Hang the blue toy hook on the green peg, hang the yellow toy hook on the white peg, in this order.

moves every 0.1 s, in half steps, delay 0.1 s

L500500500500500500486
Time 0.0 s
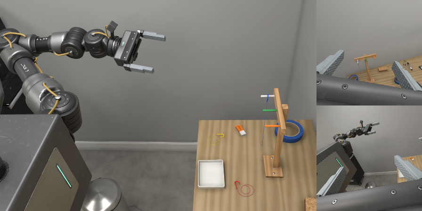C543 R484630311478512597597516520110e458661211 L478634451593510466464535413110e349624477

L513508498500504504500
L533524497502510510460
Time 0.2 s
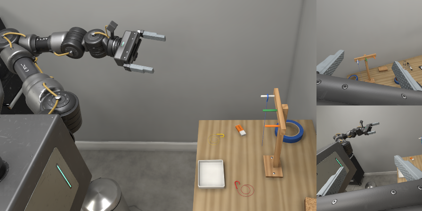C543 R484630311478512597597516520110e458661211 L478634451593511465463535414106e350624478

L557540498506516519460
L573554502510516528460
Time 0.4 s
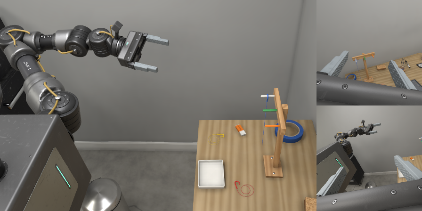C543 R484630311478512597597516520110e458661211 L481637451591514462459534416085e353623480

L587562503512510529462
L595566500512500524473
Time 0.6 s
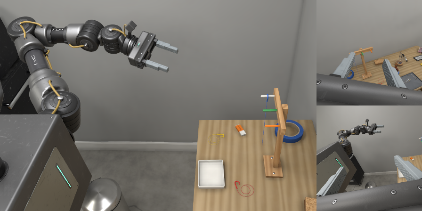C543 R484630311478512597597516520110e458661211 L492644451586528457450533420049e369618488

L598568495512492520500
L596566494512486515500
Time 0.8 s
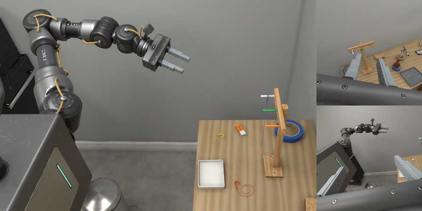C543 R484630311478512597597516520110e458661211 L500649451585534459449532421036e375618490

L595566491511482513500
L598566490511480510500
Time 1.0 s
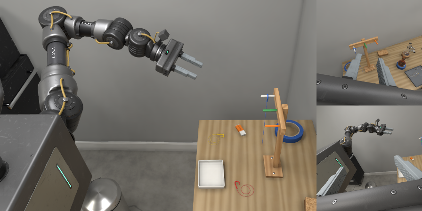C543 R484630311478512597597516520110e458661211 L510656450584540464451533419036e388619494

L597564492509478509500
L599566491509476509500
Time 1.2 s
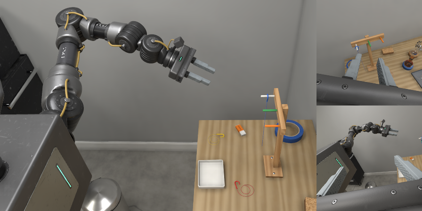C543 R484630311478512597597516520110e458661211 L519663449585544471455534417036e401623497

L597564492509474509500
L596564494510470507500
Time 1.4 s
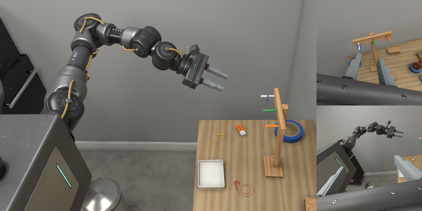C543 R484630311478512597597516520110e458661211 L530670448585548479460534415036e415631498

L590560496510466507500
L582556498508462506500e626586453
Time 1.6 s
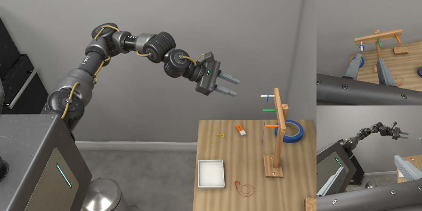C543 R484630311478512597597516520110e458661211 L539677448586551490468536412036e428641496

L563540501508466506500
L539524503507472504500
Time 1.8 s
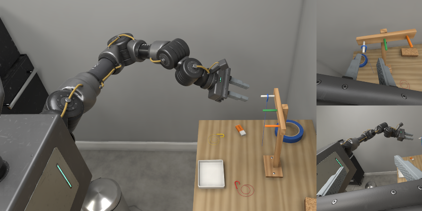C543 R484630311478512597597516520110e458661211 L547682448585553501478537410036e441651492

L517508502505482503500
hold
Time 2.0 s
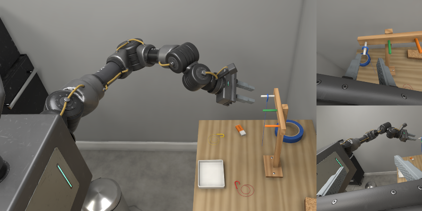C543 R485630311478512597596517520110e458661211 L551685448583554510485539409036e449655488

hold
hold
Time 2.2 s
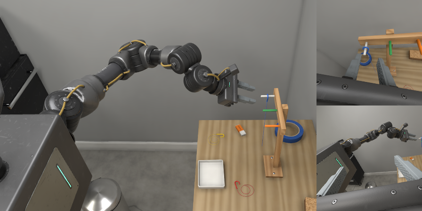C543 R484630311477512597597516520110e458661211 L551684448583554512487539409036e451656486

L501500503
L502500501
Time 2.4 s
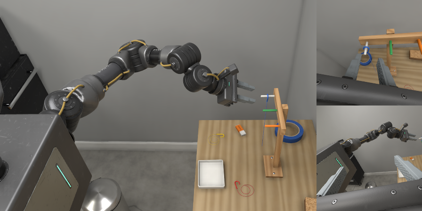C543 R484630311478512597597516520110e458661211 L551684448583554512487539409036e452656486

L504502502
L517508507
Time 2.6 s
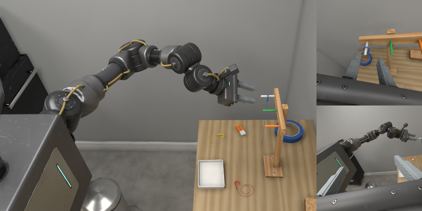C543 R484630311478512597596516520110e458661211 L551684448583554512487539409036e452656486

L533516515499500497500
L544522516
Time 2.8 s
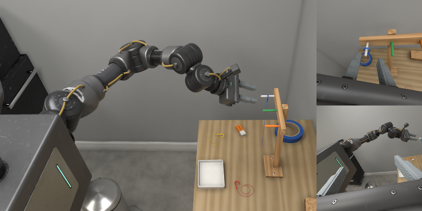C543 R484630311478512597597516520110e458661211 L553685449583554512487539409036e452656486

L544524516
L538522509
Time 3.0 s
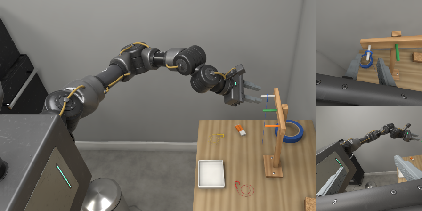C543 R484630311478512597597516520110e458661211 L559689451584554511487539409036e453659485

L530518507
L526514502
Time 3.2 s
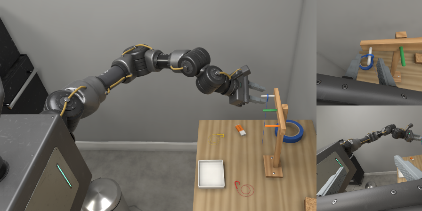C543 R484630311477512597596516520110e458661211 L562691452584554511487539409036e454660484

L521512502
L512508502
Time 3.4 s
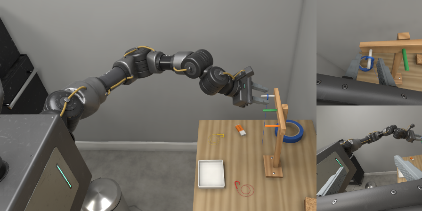C543 R484630311477512597597516520110e458661211 L564692452584554511487539409036e455661483

hold
L500500500
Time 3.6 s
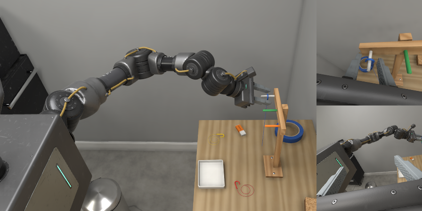C543 R484630311477512597596516520110e458661211 L565693452584554511487539409036e456662483

L500498500500500500464
hold
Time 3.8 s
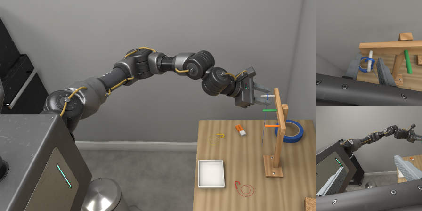C543 R484630311477512597596516520110e458661211 L565693452584553511487539409036e456662483

hold
hold
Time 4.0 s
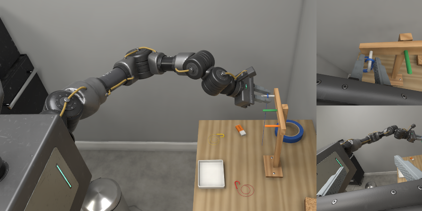C543 R484630311477512597597516520110e458661211 L565692452584554511487539409019e456662483

hold
L498500499
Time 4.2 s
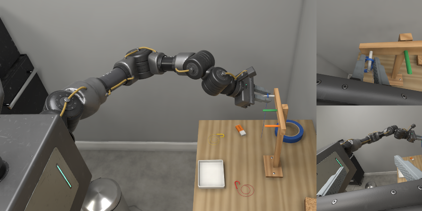C543 R484630311477512597596516520110e458661211 L565692452584554511487539409019e456662483

hold
hold
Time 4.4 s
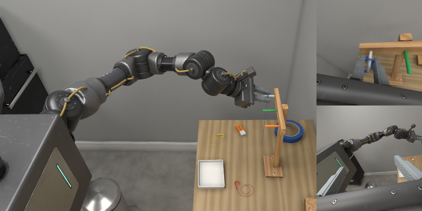C543 R484630311477512597596516520110e458661211 L565692452584554511487539409019e456662483

L500500500
hold
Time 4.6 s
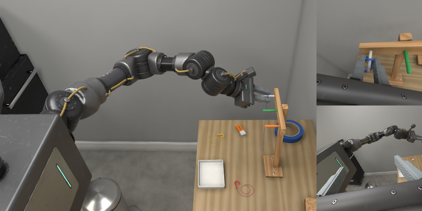C543 R484630311477512597596516520110e458661211 L565692452584554511487539409019e456662483

hold
hold
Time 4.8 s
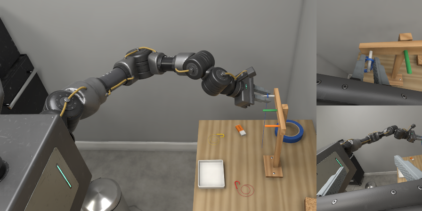C543 R484630311477512597596516520110e458661211 L565693452584554511487539409019e456662483

L491496500
L479492500
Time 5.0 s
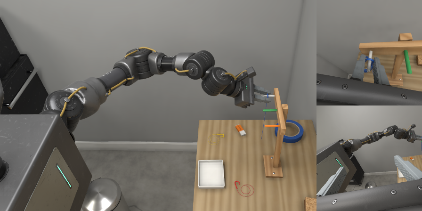C543 R484630311477512597596516520110e458661211 L565692452584554511487539409019e455661483

L461492502
L446496503
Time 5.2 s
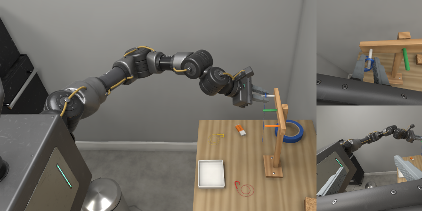C543 R484630311477512597596516520110e458661211 L563692452584553511487539409019e455661484

L444498491
L451498472
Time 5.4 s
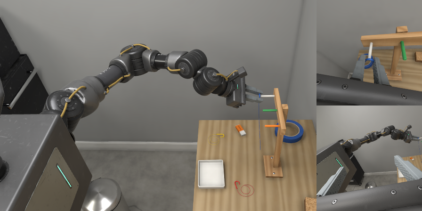C543 R484630311477512597596516520110e458661211 L557691453584553512488539409019e451659486

L467502442
L486502423
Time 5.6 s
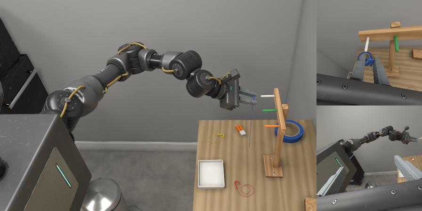C543 R484630311477512597597516520110e458661211 L552691449584553512488539409019e449658487

L504500428
L514498448
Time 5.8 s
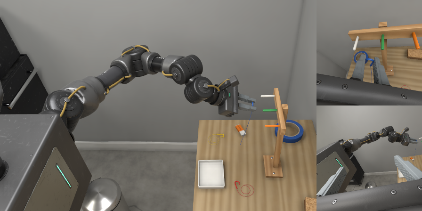C543 R484630311477512597597516520110e458661211 L551691441584553511487539409019e453660485

L511500474
L504500493
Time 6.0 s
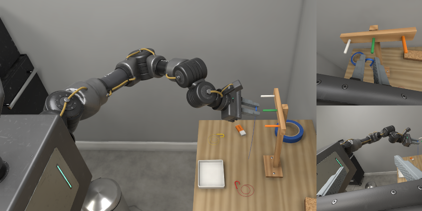C543 R485630310477512597596517520110e458661211 L553691436584554512487539409019e459662481

hold
hold
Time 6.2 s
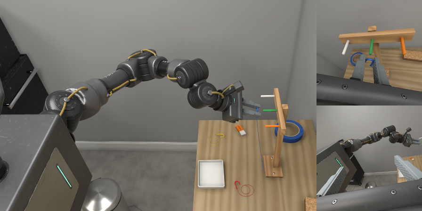C543 R484630311477512597596516520110e458661211 L553691436584554512488539409019e459662480

hold
hold
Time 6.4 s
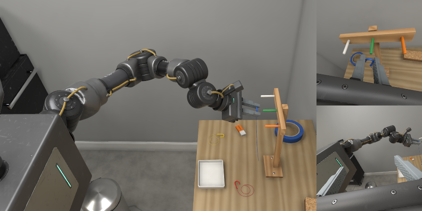C543 R484630311477512597597516520110e458661211 L553691436584554511487539409019e459662480

hold
hold
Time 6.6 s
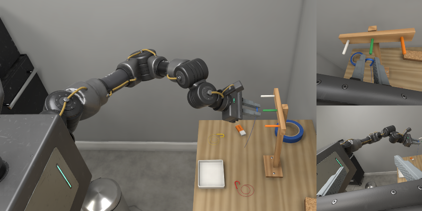C543 R484630311477512597596516520110e458661211 L553691436584554511487539409019e459662480

hold
hold
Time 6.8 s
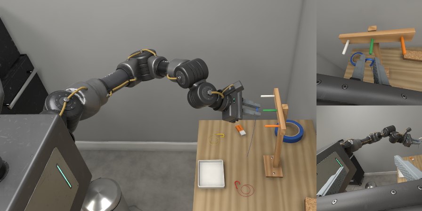C543 R484630311477512597596516520110e458661211 L553691436584554511487539409019e459662480

hold
hold
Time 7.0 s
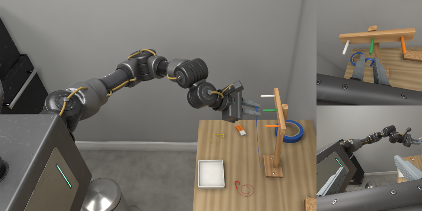C543 R484630311477512597596516520110e458661211 L553691436584554511487539409019e459662480

L518500496
L537500494
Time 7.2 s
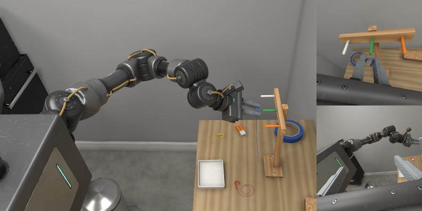C543 R484630311477512597596516520110e458661211 L553691436584554511487539409019e459662480

L548500494
L547500493
